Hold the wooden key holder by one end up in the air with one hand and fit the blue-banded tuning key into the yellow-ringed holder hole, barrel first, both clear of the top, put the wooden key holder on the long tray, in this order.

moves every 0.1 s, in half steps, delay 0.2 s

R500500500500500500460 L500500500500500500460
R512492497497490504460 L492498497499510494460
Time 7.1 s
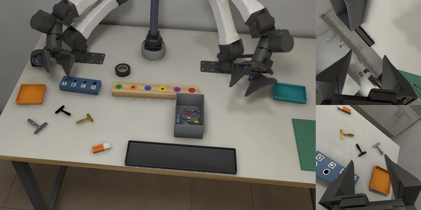C548 R413731495501555416429441461075 L572732478463554425581559502075

R532482492493472508460 L479496492499524483460
R555472490489454510479 L465492486498542472467
R570464489485440511500 L454488482495554465500
R576462493482434513500 L446488483493560461500
R576464497477432513500 L439488487491564462500
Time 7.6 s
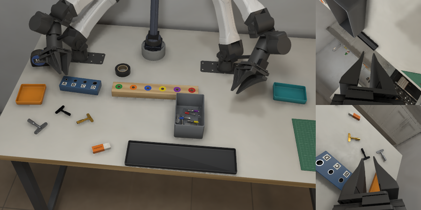C548 R420730494515553416440438450024 L567732476456558431586549486020

R576464502474432510500 L437490488489566463500
R573464505473434508500 L438490489489566463500
R573466510471436509500 L438494489487564464500
R576468515471436509500 L437496488487564464500
R580470524471434509500 L440502484489564463500
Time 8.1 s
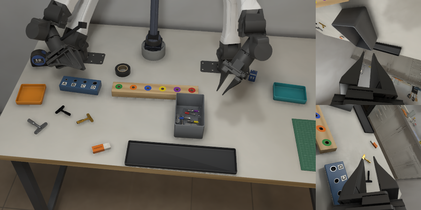C548 R438723495554542427476425439024 L552730473444568452577521440020

R585468531470434512500 L441506483489566463500
R589468538468436511500 L439508482489566463500
R588470547468436508500 L433510485487566464500
R580472549469440505500 L434510487487562467500
R570474545473446504500 L441510492489556472500
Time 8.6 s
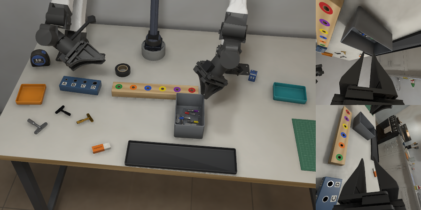C548 R457717501582535455512412454024 L538731469446580474538496408020

R555478538477458502500 L452508496492544477500
R540484530482468500500 L463506497494532483500
R524488518488480499500 L477504498497520488500
R512490507
L495500498
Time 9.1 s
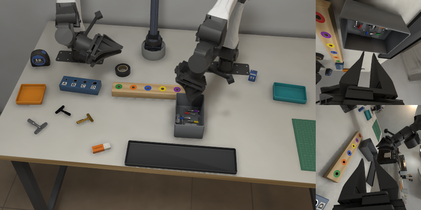C548 R470714511593532480527407475024 L526733468454588486501485401020

hold
hold
L496514500500506500500
L493536503500508500500
L490560507500510500500
L492578511502510499500
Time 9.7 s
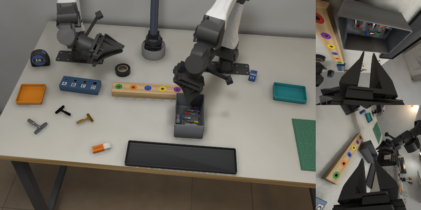C548 R471714511593532481527407476024 L525733468455588487498484401020

L493580508502508499500
L496576506
L498566505
L498556505502502499494
L496546506
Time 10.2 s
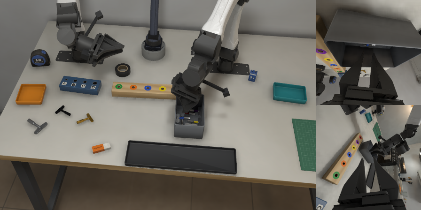C548 R471714511593532481527407476024 L524748468454588488494483402020

L498538505
L501530506
L501522506
hold
L501516506502502499486
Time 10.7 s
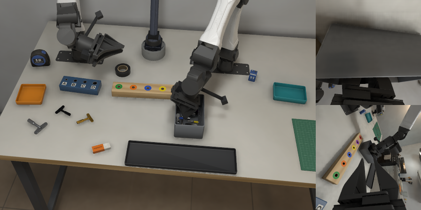C548 R471714511593532481527407476024 L524757468454588488494483402014

hold
hold
hold
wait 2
R513504494500498500500 L501480502500502500500
R521516488503498501500 L498444496497500504500
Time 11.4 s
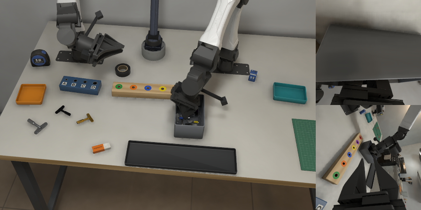C548 R471714511593532481527407476024 L524757468454588487494483402009

R527524483504500500500 L497412495
R528526485 L493396490
R527524487504500500500 L492394493494504505500
R527520487 L488404503497506508500
R525518488 L473422522501512513500
